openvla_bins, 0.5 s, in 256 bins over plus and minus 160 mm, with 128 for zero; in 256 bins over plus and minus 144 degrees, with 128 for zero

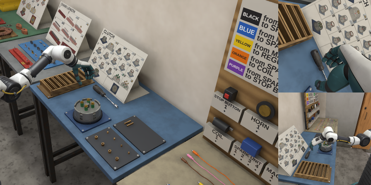R -297 -68 1609, 20 88 44, 45 -48 75, 50, tips 15 14 125, 21 79 125, 4 79 125, -12 80 122, -27 82 109. Base. Camera 1852, 7 -82 -57

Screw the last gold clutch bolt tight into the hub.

128 128 128 128 128 128 133 128 128 128 128 128 128 128 128 128 128 128 128 128 128 128 197 230 118
